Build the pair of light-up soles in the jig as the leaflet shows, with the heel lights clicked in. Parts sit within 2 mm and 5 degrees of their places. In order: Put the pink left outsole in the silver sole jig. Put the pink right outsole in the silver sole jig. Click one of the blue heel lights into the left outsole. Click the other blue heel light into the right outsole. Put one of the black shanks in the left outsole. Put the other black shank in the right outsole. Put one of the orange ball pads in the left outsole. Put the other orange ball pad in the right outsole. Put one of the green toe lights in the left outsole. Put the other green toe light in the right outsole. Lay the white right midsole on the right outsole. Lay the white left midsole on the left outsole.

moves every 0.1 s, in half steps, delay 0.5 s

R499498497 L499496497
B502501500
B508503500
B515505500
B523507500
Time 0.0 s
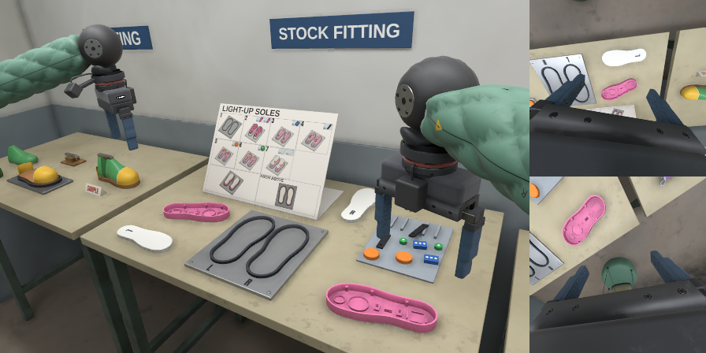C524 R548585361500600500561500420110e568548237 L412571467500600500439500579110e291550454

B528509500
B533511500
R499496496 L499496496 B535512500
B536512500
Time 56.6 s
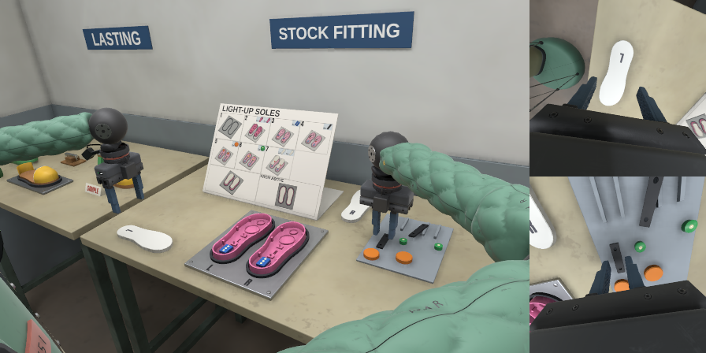C524 R563638449500600500583500444027e575570323 L401618476500600500550500587071e277573455

hold
R501498498500500500500
hold
hold
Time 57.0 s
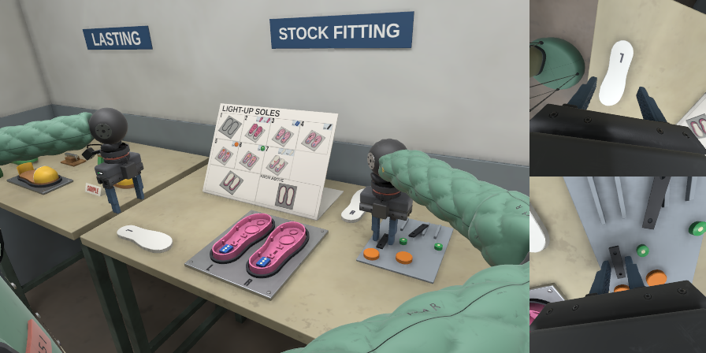C524 R563641449500600499583500444027e574572323 L401618476500600500550500587071e277573455

R499496496
hold
hold
hold
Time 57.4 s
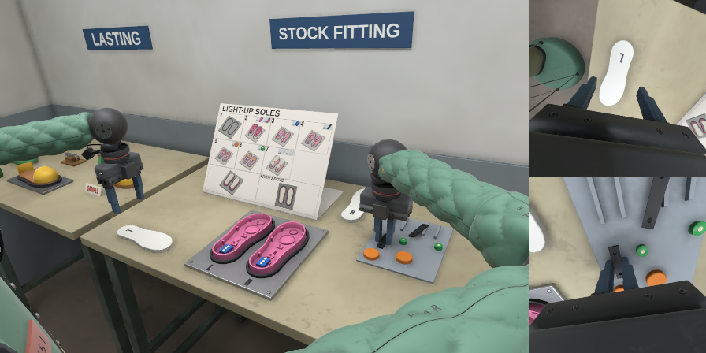C524 R563641449500600500583500444015e574572323 L401618476500600500550500587071e277573455

R499472497
R496448499
R483430501
R462438501
R425454504
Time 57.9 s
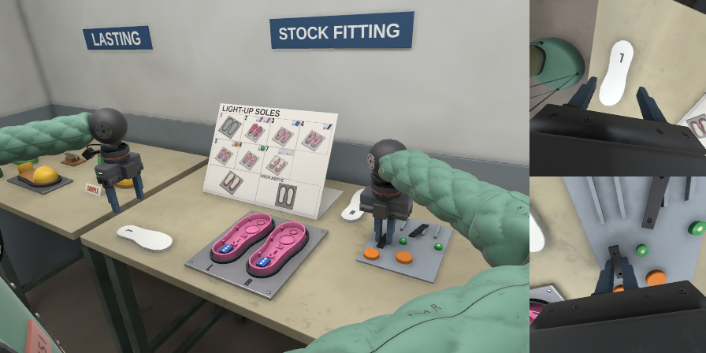C524 R563641449500600500583500444015e574572323 L401618476500600500550500587071e277573455

R396474505
R374490509
R372496509
R368498507
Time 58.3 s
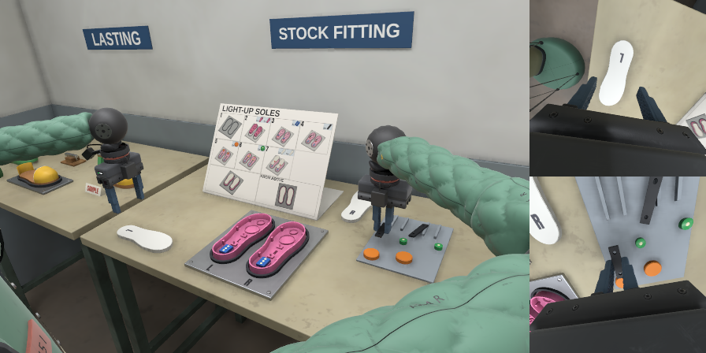C524 R561632449500600500583500444015e575568323 L401618476500600500550500587071e277573455

R368498507
R368496507
R367496509
R372496509
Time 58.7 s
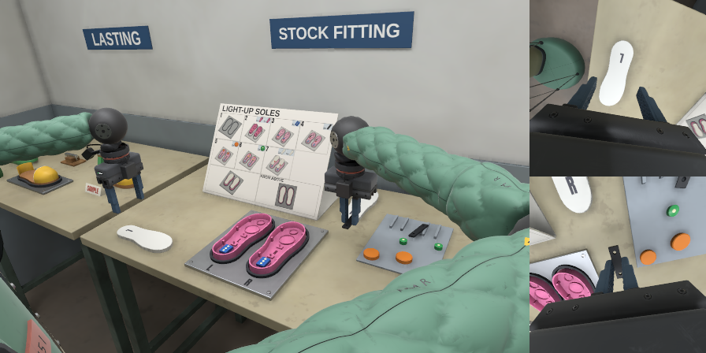C524 R543627451501600500583499444015e572565328 L401618476500600500550500587071e277573455

R369498510500498500500
R372498509
R379500506
R400508505
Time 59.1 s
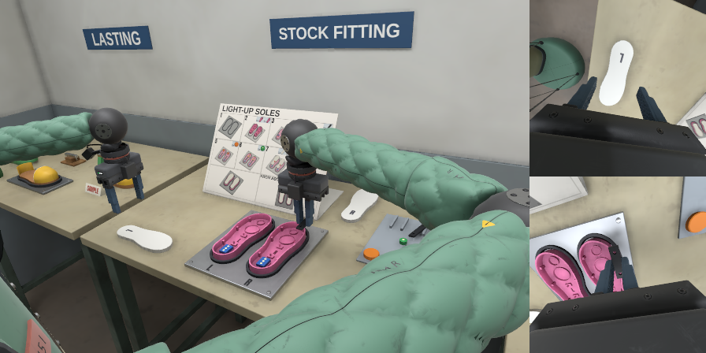C524 R512627454501600500583499444015e567566338 L401618476500600500550500587071e277573455

R426518502
R460528500
R488530498
R499520497
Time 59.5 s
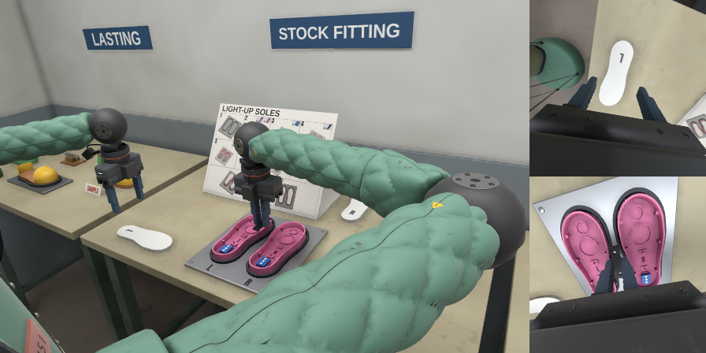C524 R486628456501600500583499445015e558566351 L401618476500600500550500587071e277573455

R501506498
hold
hold
hold
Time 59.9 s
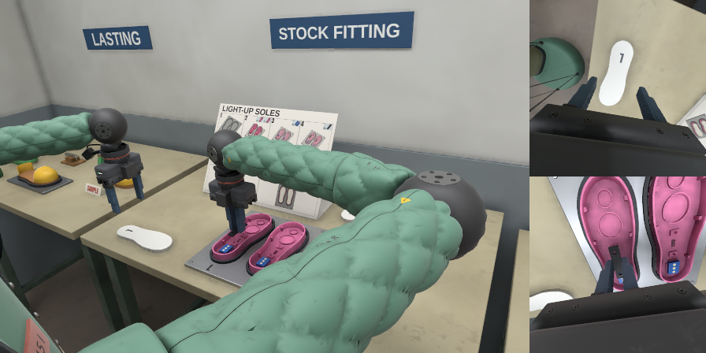C524 R473632457501600500583499445015e552569358 L401618476500600500550500587071e277573455

hold
hold
hold
hold
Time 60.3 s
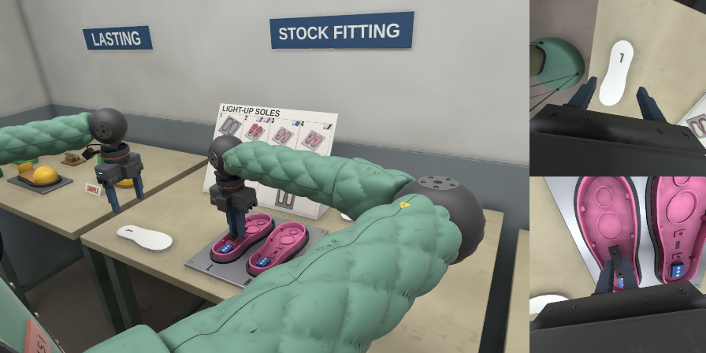C524 R473634457500600500583499445015e551570359 L401618476500600500550500587071e277573455

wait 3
R499500496
R499502496
R499506496
R501510498
R501512498
R499510497
R499504497502500501500
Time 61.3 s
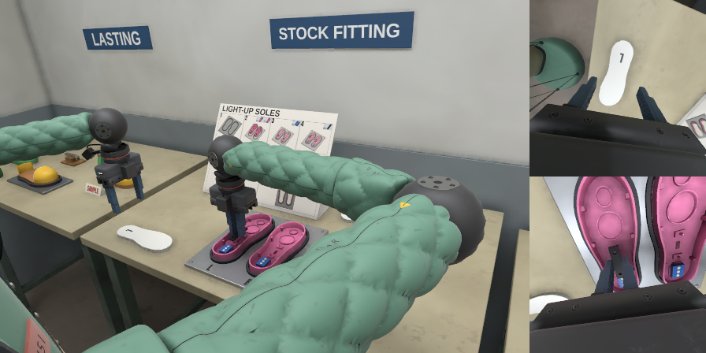C524 R473635457500600500583499445015e552570359 L401618476500600500550500587071e277573455

R499500497
hold
hold
R501498496500500500510
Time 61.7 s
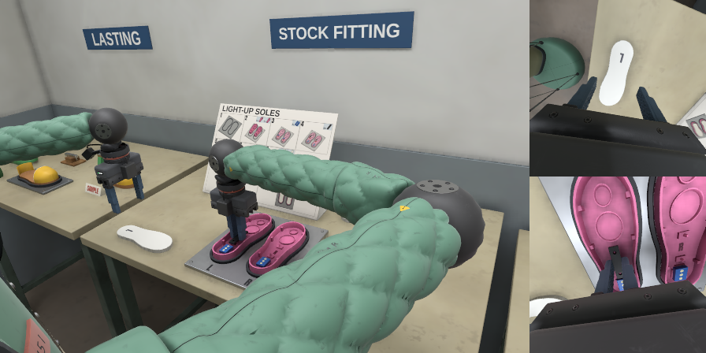C524 R473637457500600500583499445015e551572358 L401618476500600500550500587071e277573455

R501498498500500500507
hold
R499496497
hold
hold
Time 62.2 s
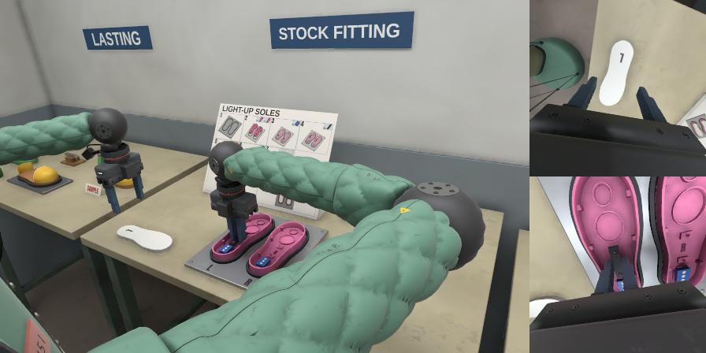C524 R473638457500600500583500445015e552572358 L401618476500600500550500587071e277573455

hold
R501470496
R505444497500500500519
R528428498500502500500
R553436498500504500500
R591456497500508500500
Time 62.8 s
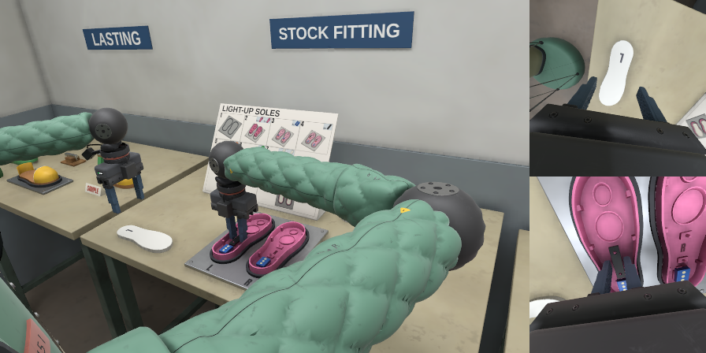C524 R473638457500600500583500445022e552572358 L401618476500600500550500587071e277573455

R618482497500510500500
R632496499500512500500
R632496499500512500500
R632496499500512500500
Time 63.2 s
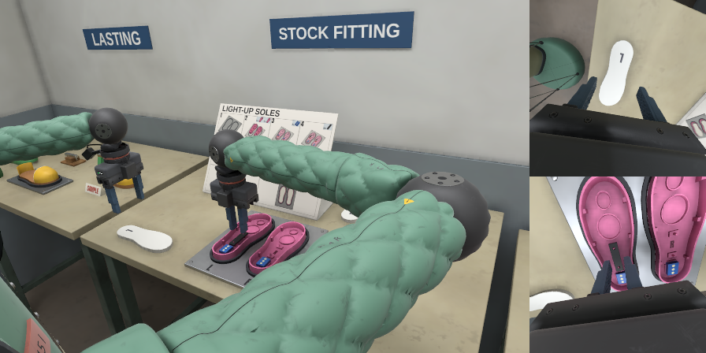C524 R474631457500600500583500445023e553568357 L401618476500600500550500587071e277573455

R632498499500512500500
R628498498500510500500
R628496498501510498500
R630496498501512498500
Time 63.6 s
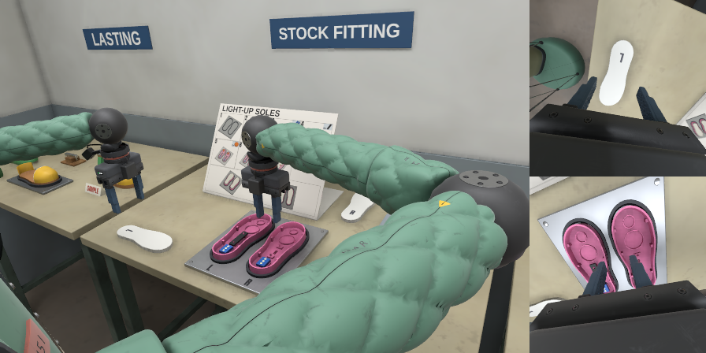C524 R494624457500600500580500440041e561565348 L401618476500600500550500587071e277573455

R630496498501512498500
R633498497500512500500
R630498498502512501500
R628504498503512499500
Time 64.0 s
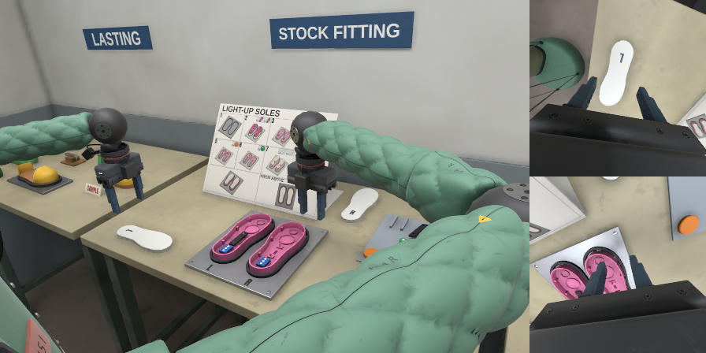C524 R524624457499600500574500433041e567565338 L401618476500600500550500587071e277573455

R622512498501510498500
R603524498501508498500
R584532499501508498500
R557530499
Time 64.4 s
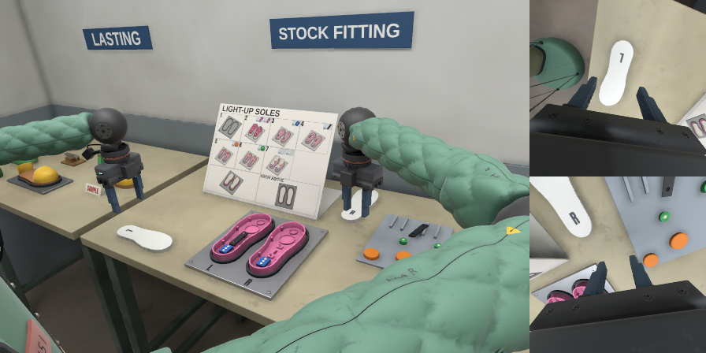C524 R548624457500600500569500428041e571564332 L401618476500600500550500587071e277573455

R536518499500502500500
R518508497500502500500
hold
hold
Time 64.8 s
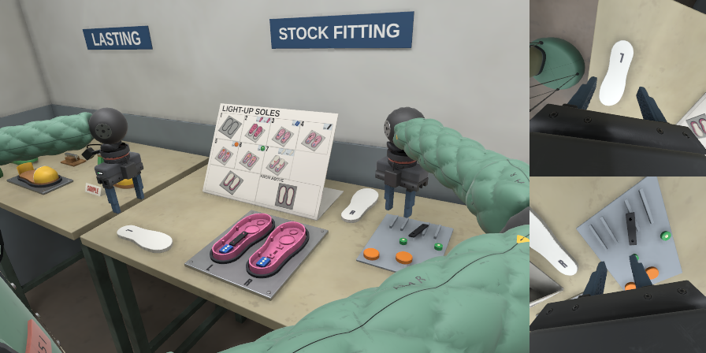C524 R573626457499600500563500423041e571566330 L401618476500600500550500587071e277573455

hold
R501498498
hold
hold
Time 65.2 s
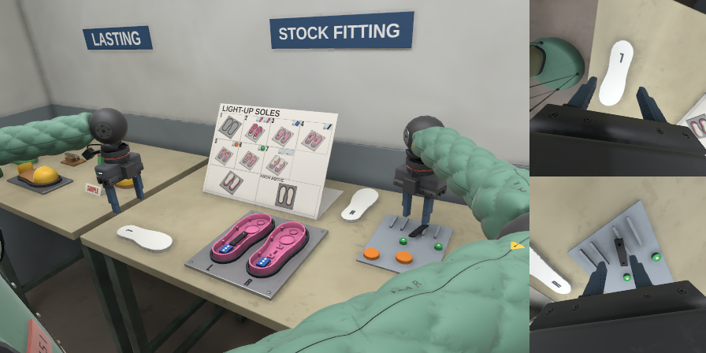C524 R585632457499600500561500421041e571569331 L401618476500600500550500587071e277573455

R499496497
hold
hold
hold
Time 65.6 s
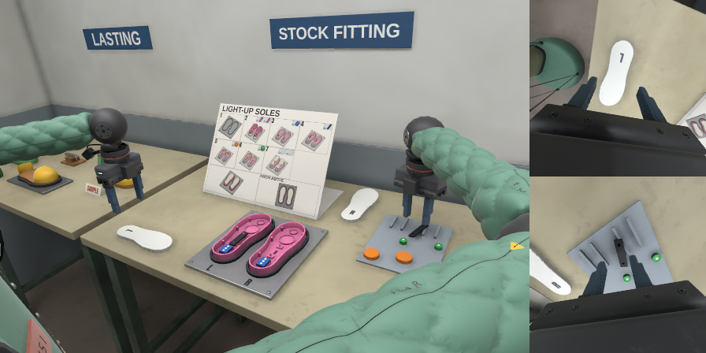C524 R585633457500600500561500420041e571569331 L401618476500600500550500587071e277573455

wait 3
R499498496499500497485
R501500496496500492500
R501502498493500487500
R503502499492500485500
R503502497490500484500
R503502497490500484500
R501504496490502484500
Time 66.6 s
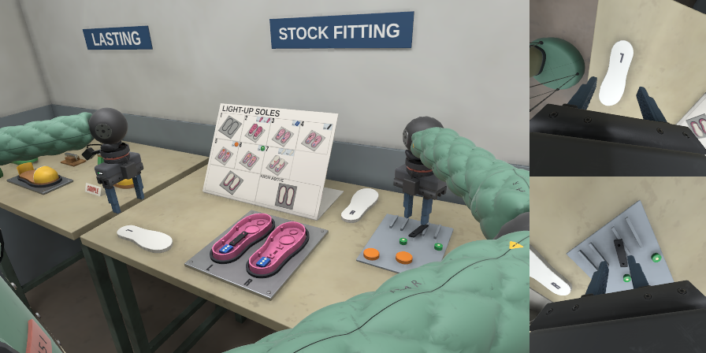C524 R585633457501600499561499420026e571568331 L401618476500600500550500587071e277573455

R503504497490502484500
R503504497491502487500
R501504496493500489500
R502506494494500492500
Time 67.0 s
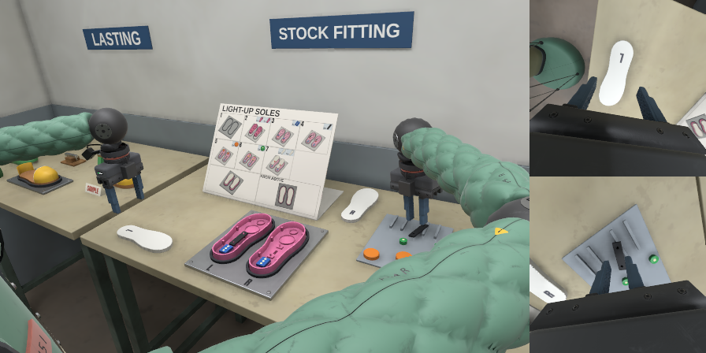C524 R586634457511599493560488421026e569566334 L401618476500600500550500587071e277573455

R504508495497500495500
R503508497
R501508496
R501508496
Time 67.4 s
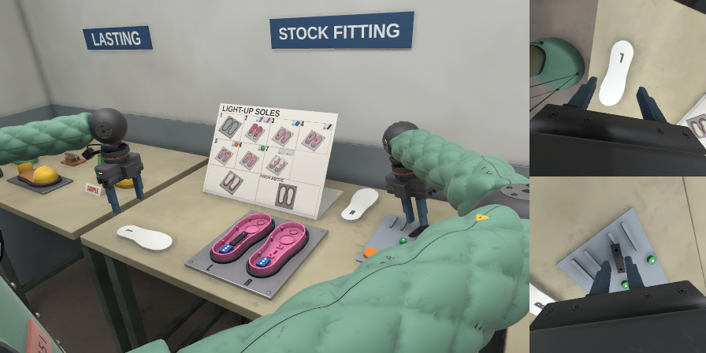C524 R586635457521597486557477421026e567564338 L401618476500600500550500587071e277573455

R502508494
hold
R501500496
hold
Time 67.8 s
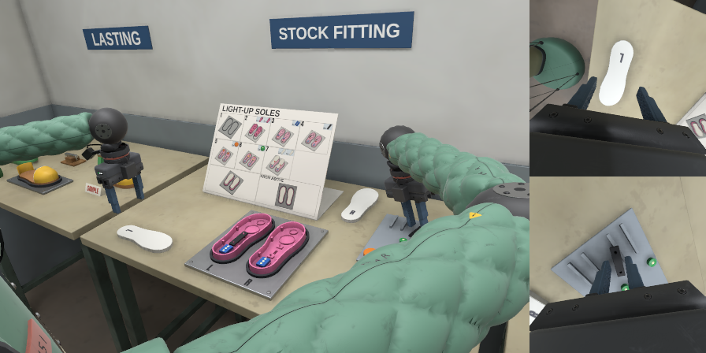C524 R587638457523596484557473422026e566565340 L401618476500600500550500587071e277573455

R499498497
hold
hold
R499496496500500500485
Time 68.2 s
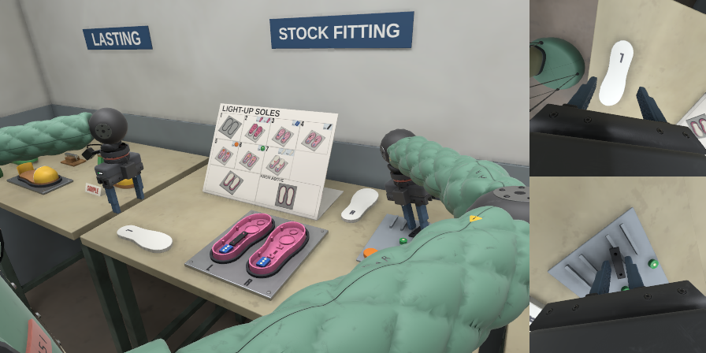C524 R587639457523596484557473422026e566566339 L401618476500600500550500587071e277573455

hold
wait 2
R501498498
hold
hold
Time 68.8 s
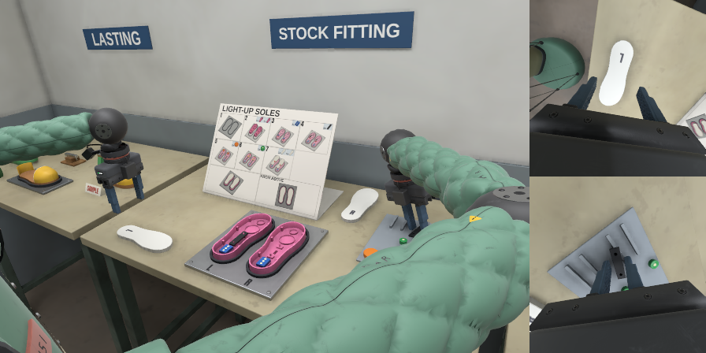C524 R587640456523596484557473422016e566566340 L401618476500600500550500587071e277573455

R499494497
R499474497
R495450496
R479436494502498501500
R457438491503496503500
R423458485504492508500
R393478481503488509500
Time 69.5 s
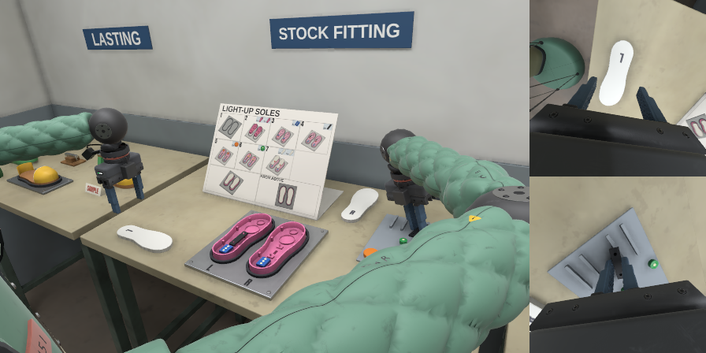C524 R587639457523596484557473422015e566566340 L401618476500600500550500587071e277573455

R373494477505484510500
R369496478505484512500
R367498478505484512500
R367498478505486512500
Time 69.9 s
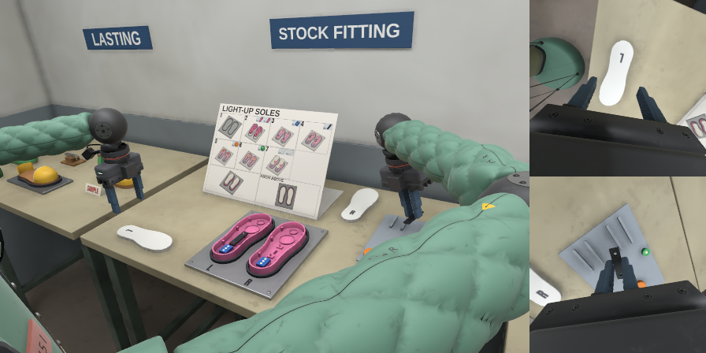C524 R581628456523596486558475423015e568560337 L401618476500600500550500587071e277573455

R365498475505486512500
R367498476504484514500e493512515
R367500478504484514500e490514518
R367500478504486514500e484520524 Le508492509
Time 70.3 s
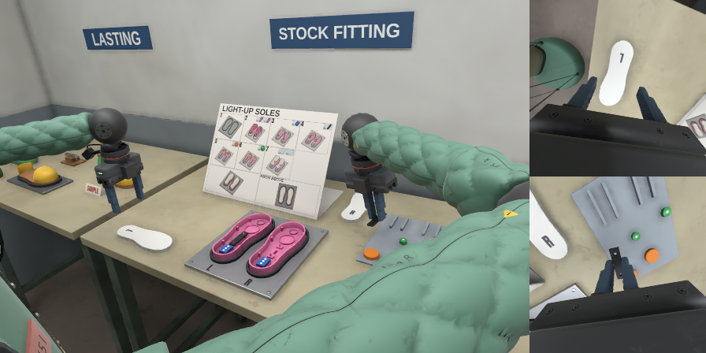C524 R556627452517598492568482429015e570560332 L401618476500600500550500587071e277573455

R373498477503486511500e483522528
R379498477503486511500e482524530 Le506490508
R402510480503490509500
R427524486502492507500
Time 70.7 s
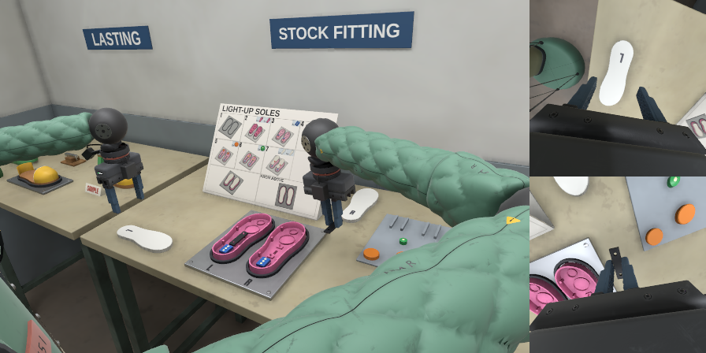C524 R529627448510599497576490436015e570561332 L401618476500600500550500587071e277573455

R462524495501496504500
R487530496
R499520496
R501506496
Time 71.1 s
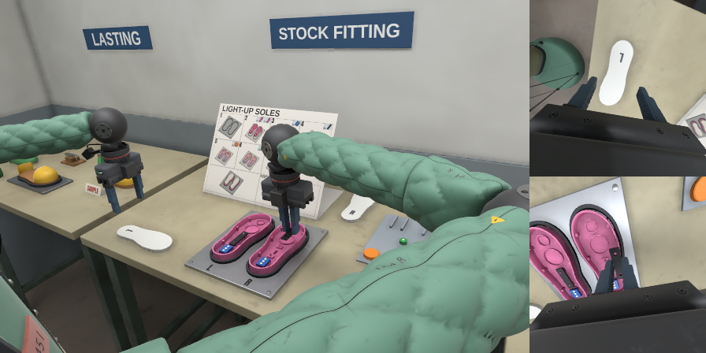C524 R504627444503600500582498444015e568564336 L401618476500600500550500587071e277571455

hold
hold
hold
hold
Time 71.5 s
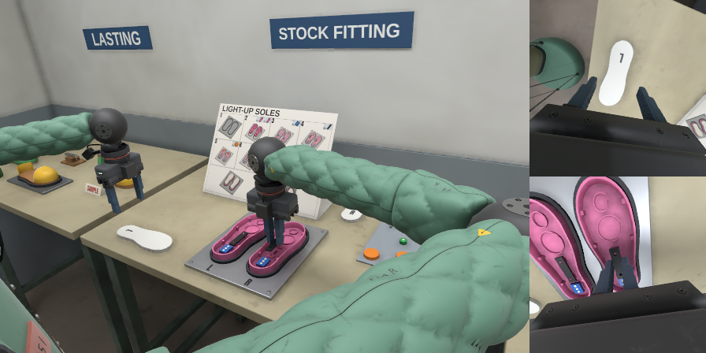C524 R497633443500600500584500446015e567569338 L401618476500600500550500587071e277573455

hold
R499498497
hold
hold
hold
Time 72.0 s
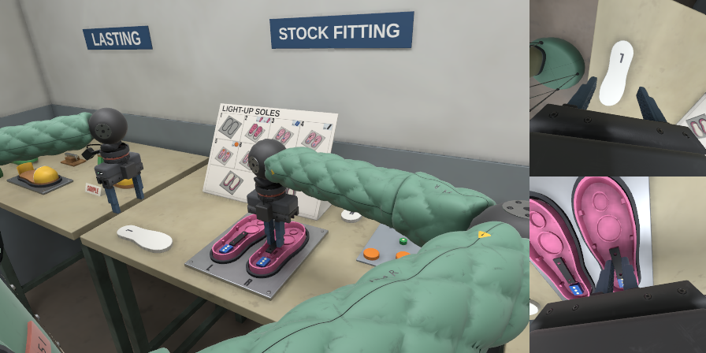C524 R497634443500600500584500446015e567570338 L401618476500600500550500587071e277573455

R499500497
R499502497
R499508497
R499510497
R499512497
R499510497
hold
R501500498
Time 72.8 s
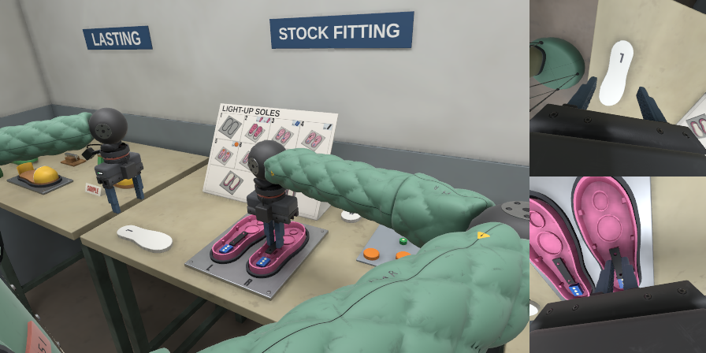C524 R497635443500600500584500446015e567570338 L401618476500600500550500587071e277573455

R501498498
hold
hold
R499498496500500500510
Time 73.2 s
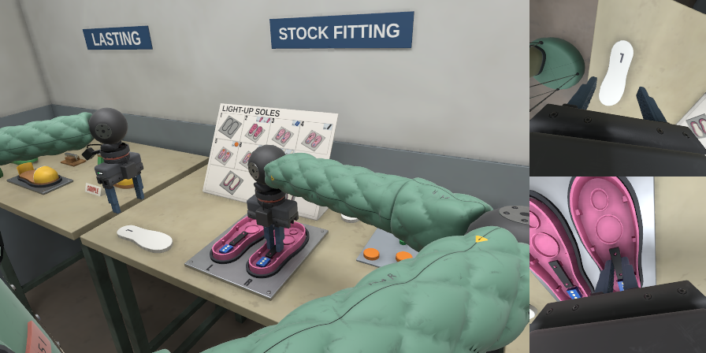C524 R497637443500600500584500446015e567571338 L401618476500600500550500587071e277573455

R499498496500500500507
hold
hold
hold
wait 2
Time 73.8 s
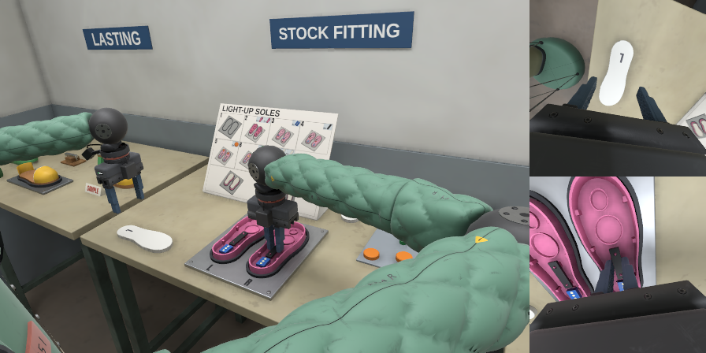C524 R497638443500600500584500446023e567572338 L401618476500600500550500587071e277573455

hold
R501470498
R505442497500500500524
R531428493
R560438487
R600460483
R624482478
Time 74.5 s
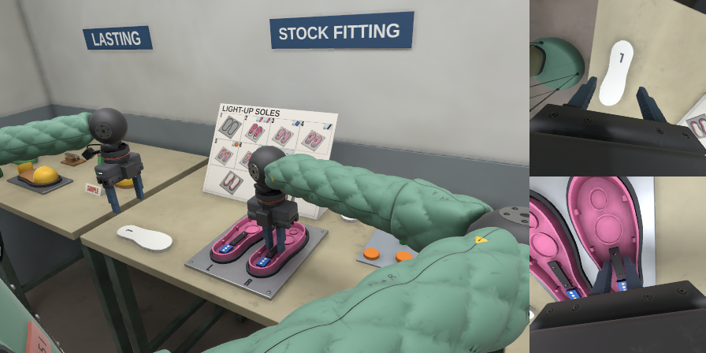C524 R497638443500600500584500446022e567572338 L401618476500600500550500587071e277573455

R635496475
R631496476
R633496476
R630498478
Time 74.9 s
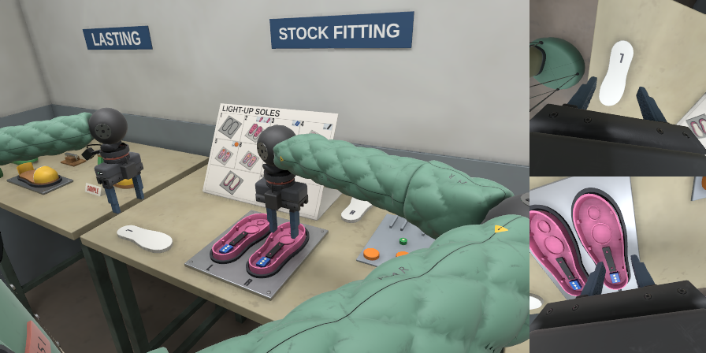C524 R505625442500600500584500446046e569565334 L401618476500600500550500587071e277573455

R629506477
R624516478
R609528479
R583536484
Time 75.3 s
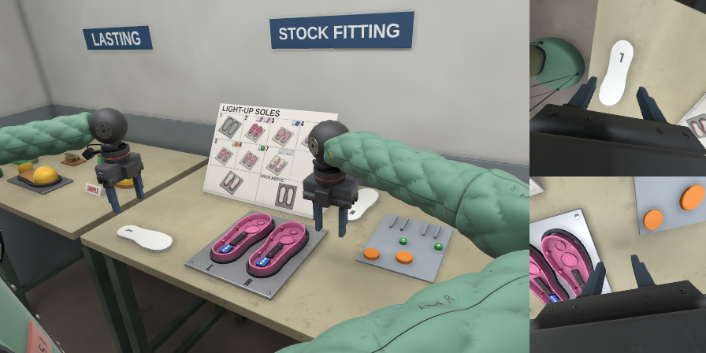C524 R529624438500600500584500446046e576564320 L401618476500600500550500587071e277573455

R556534488
R536526492
R518512497
hold
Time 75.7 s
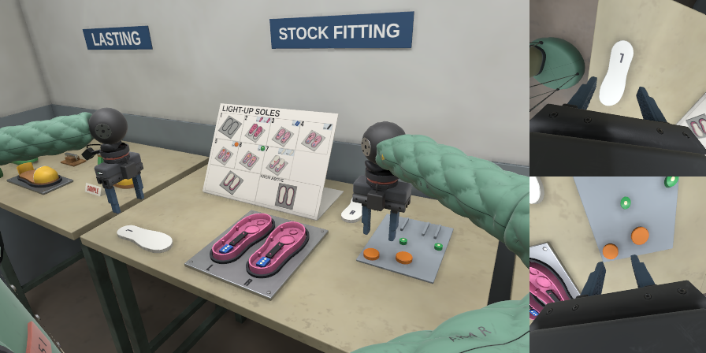C524 R558627433500600500584500446046e580565309 L401618476500600500550500587071e277573455

R501498496
hold
hold
hold
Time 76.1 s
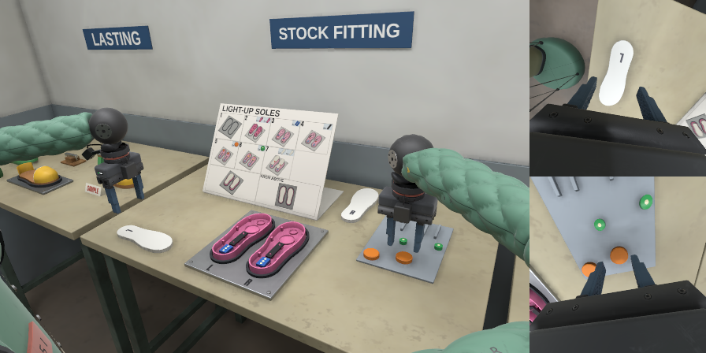C524 R569634431500600500584500446046e581569305 L401618476500600500550500587071e277573455

hold
hold
hold
R499512497
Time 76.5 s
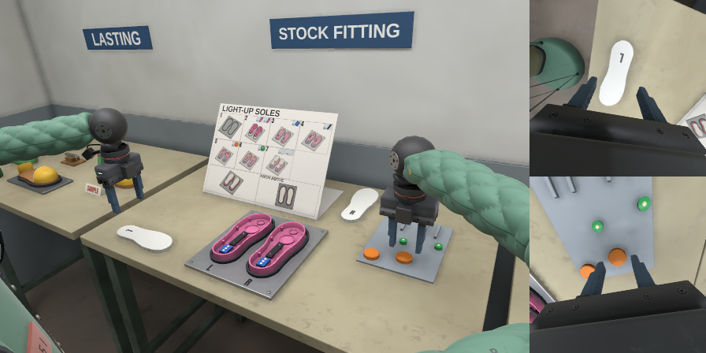C524 R570634431500600500584500446046e581569305 L401618476500600500550500587071e277573455

R499526497e495512509
R499532497 Le510494509
R499522497
R499514497
hold
R499496497502500501484
hold
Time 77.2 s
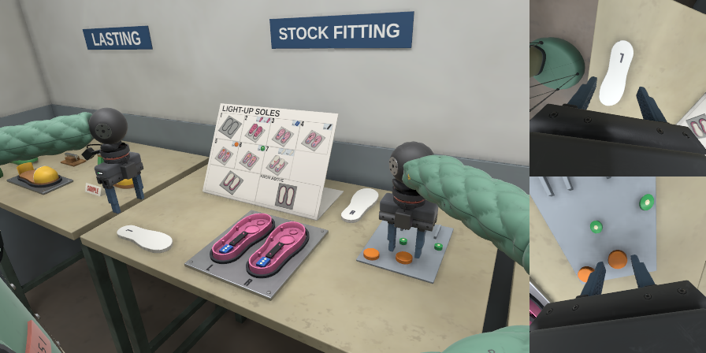C524 R569637431500600500584500446046e581570305 L401618476500600500550500587071e277573455

hold
R501498498
hold
hold
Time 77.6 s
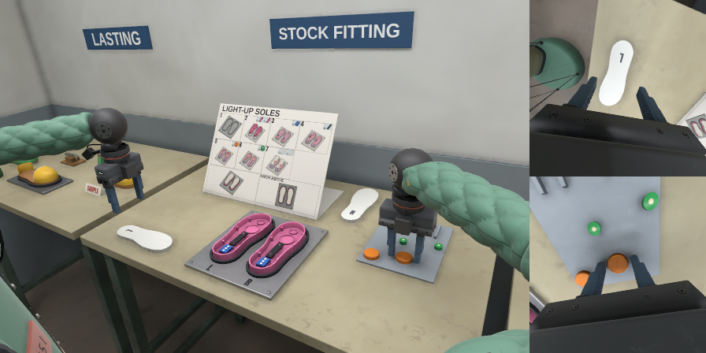C524 R569640431500600500584500446046e581572305 L401618476500600500550500587071e277573455

R499472497
R496448499
R484430505
R463434512
R429454526
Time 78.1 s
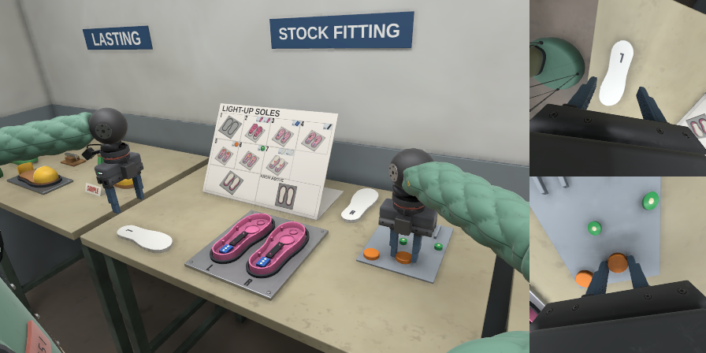C524 R569640431500600500584500446034e581572305 L401618476500600500550500587071e277573455

R400474540
R382492549e471496579
R375494551
R376496550
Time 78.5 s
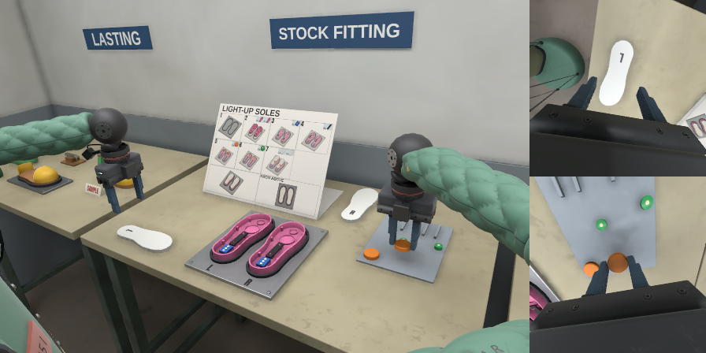C524 R567631432500600501584501445034e581568305 L401618476500600500550500587071e277573455

R376498550
R376498550
R376496550
R376496550500502500500
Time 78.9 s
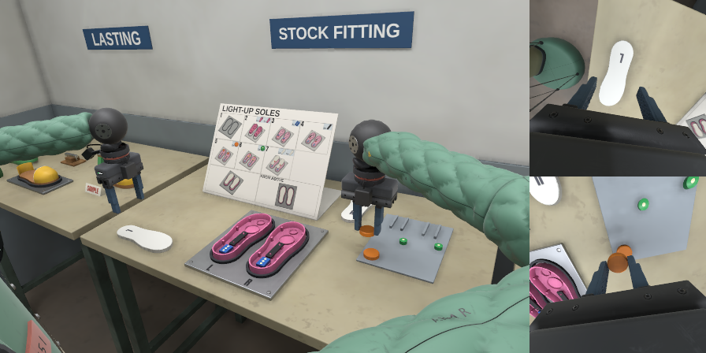C524 R547626441500600500584500446034e578565315 L401618476500600500550500587071e277573455

R378496550
R376498550
R381498547
R395502541
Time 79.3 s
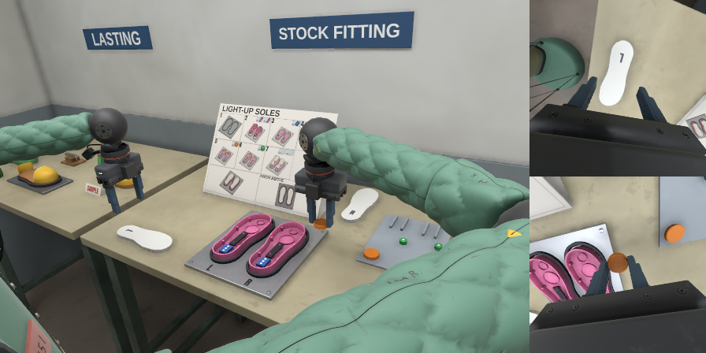C524 R522626452500600500584500445034e570565332 L401618476500600500550500587071e277573455

R412508535
R445526521
R475540507
R496542501
